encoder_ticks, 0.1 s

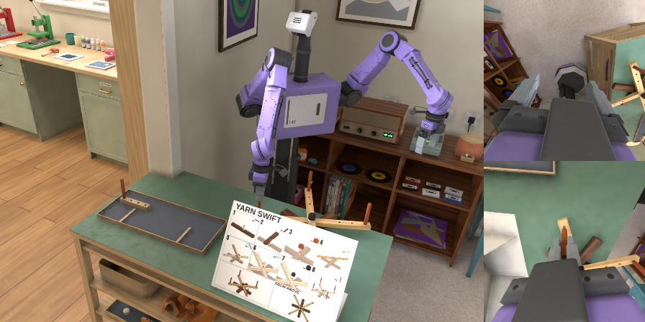R joints 149 -11 -17 123 44 -39 92, 415 -313 157, 0 0 -100, -87 50 0, 13. L joints 167 24 -8 104 -4 -71 38, 465 390 302, 0 0 -100, 34 -94 0, 94. Torso joints 805. Base. Camera 1639 -832 1075, -82 29 -50, 32 95 3
3741,1921,1858,3445,2546,1601,3093,13,3945,2319,1955,3228,2001,1235,2478,94,805,0,0,2048

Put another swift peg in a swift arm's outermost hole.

3735,1924,1859,3444,2546,1607,3090,0,3945,2319,1955,3228,2001,1235,2478,94,805,0,0,2048
